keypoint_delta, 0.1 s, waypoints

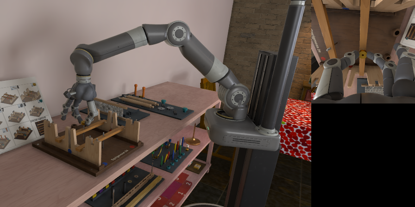R -281 427 1020, 0 100 2, -86 -1 51, 20, tips 0 -23 175, 30 94 176, 0 20 177, -30 94 176. Base. Camera 543, 3 30 95, 100 -9 0

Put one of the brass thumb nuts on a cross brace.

R499514499489500508513500494t500511496i500500500m500483494r500500500 B500500500
